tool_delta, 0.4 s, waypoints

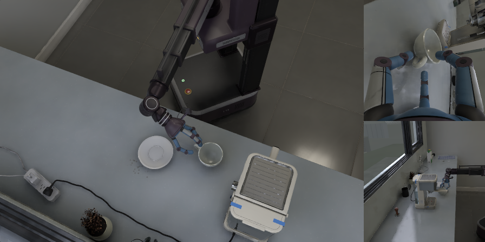R -24 1203 486, 74 44 -52, -32 -45 -84, 54, tips 0 -35 147, 30 17 147, -30 18 147. Camera 1262, -6 89 44, 100 7 0

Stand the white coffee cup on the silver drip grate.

R499500524503495500482t500509500i493496500m507496500
